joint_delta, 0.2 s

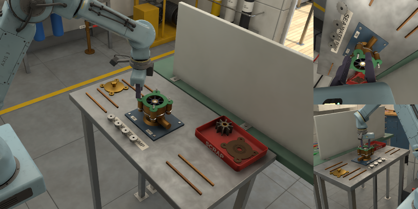R joints 9 27 -3 96 -17 67 12, 559 -105 120, 0 0 -100, 70 72 0, 36. Torso joints 479. Base. Camera 31 -811 717, 52 61 -60, 78 -63 4

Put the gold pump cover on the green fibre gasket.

R468485525489477531463500 B500500500
